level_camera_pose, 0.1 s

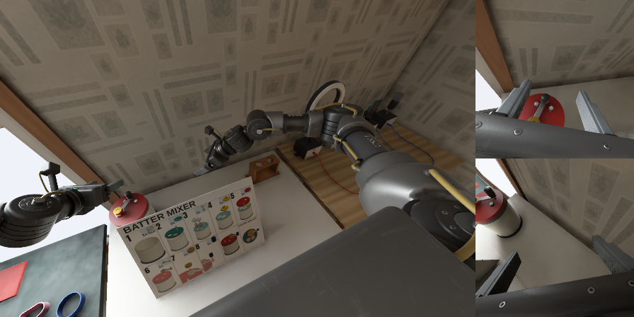R -141 518 458, -71 69 14, 20 0 98, 110. L -408 444 299, -6 60 80, 100 0 7, 69. Base. Camera 740, 0 74 67, 100 0 0
R465629364429569514520500598110 L398611325494560580600500507069 B500500500

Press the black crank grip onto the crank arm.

done
